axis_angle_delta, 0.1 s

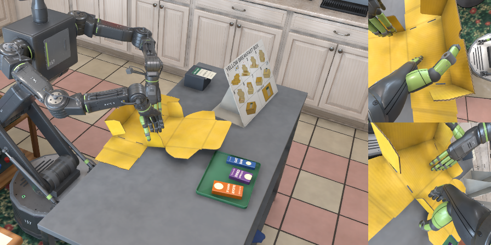R 631 -96 896, 40 -20 -89, -22 93 -31, 72, tips 15 3 124, 21 90 125, 4 90 125, -13 91 122, -28 93 108. L 487 133 861, -25 41 -87, -47 74 48, 94, tips 116 -43 47, 27 -145 95, 5 -158 96, -18 -145 97, -38 -123 85. Base. Camera 1255 -1318 1946, -30 76 -58, 90 42 8

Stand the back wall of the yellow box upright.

right position: 0.4 0.1 -1.0; rotation: -0.01 -0.40 0.92 0.2; gripper: 7.2; thumb: 0.0 0.0 0.0; index: 0.0 0.0 0.0; middle: 0.0 0.0 0.0; ring: 0.1 0.0 0.0; little: 0.0 0.0 0.0
left position: -0.4 0.5 -0.9; rotation: 0.76 0.65 -0.02 4.3; gripper: 7.9; thumb: 0.0 0.0 0.0; index: 0.0 0.0 0.0; middle: 0.1 1.2 1.4; ring: 0.0 -0.1 -0.1; little: 0.0 -0.1 -0.1
base: 0.0 0.0 0.0
